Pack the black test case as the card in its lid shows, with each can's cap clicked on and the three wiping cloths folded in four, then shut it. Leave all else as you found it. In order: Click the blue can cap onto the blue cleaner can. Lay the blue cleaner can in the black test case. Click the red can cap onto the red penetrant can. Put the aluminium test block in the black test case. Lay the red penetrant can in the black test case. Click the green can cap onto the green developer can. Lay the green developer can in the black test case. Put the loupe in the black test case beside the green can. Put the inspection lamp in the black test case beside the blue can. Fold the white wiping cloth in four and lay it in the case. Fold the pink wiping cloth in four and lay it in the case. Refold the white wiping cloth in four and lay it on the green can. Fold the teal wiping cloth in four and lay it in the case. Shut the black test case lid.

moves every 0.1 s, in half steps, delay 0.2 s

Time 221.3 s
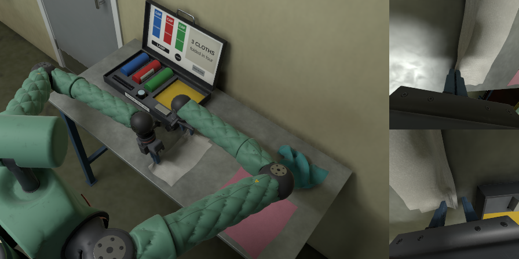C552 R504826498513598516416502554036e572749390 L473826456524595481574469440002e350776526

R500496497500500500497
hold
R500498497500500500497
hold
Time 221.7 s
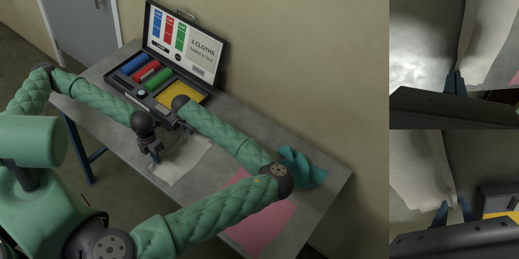C552 R504826498513598516416503554030e572749390 L473826456524595481574469440002e350776526

R500496497500500500497
hold
R500496497501500499497
hold
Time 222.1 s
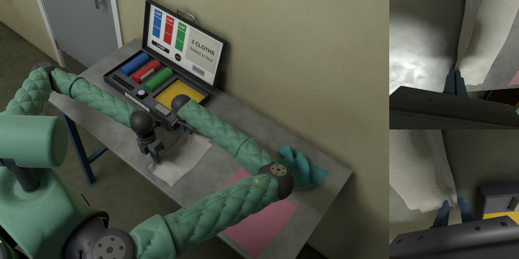C552 R504826498513598516416503554024e572748390 L473826456524595481574469440002e350776526

R499498499500500500497
hold
R500498497500500500497
hold
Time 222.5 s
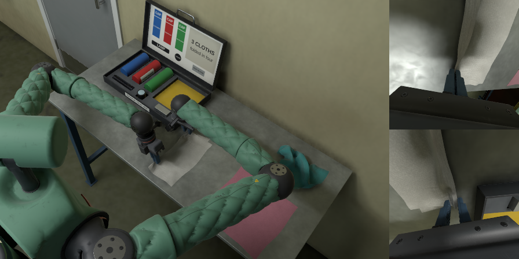C552 R504826498513598516416503554018e572749390 L473826456524595481574469440002e350776526

R500496497500500500497
hold
R500496497500500500497
R500498497
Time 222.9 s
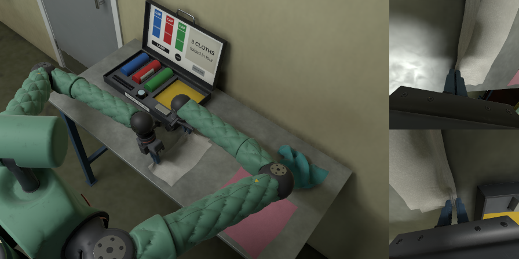C552 R504826498513598516416503554012e572748390 L473826456524595481574469440002e350776526

R500498497501500501497
hold
hold
hold
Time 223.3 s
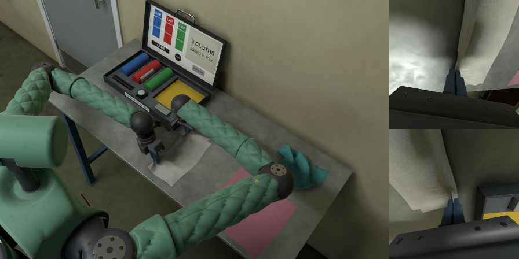C552 R504826498513598516416502554002e572749390 L473826456524595481574469440002e350776526

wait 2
R504490496499500501500 L503490494501500501500
R509482492497502503500 L506484492504500504500
R513474488496502504500 L512474486507500507500
R517468484494502505500 L515468483510500510500
R522460479490504507500 L518460481511500514500
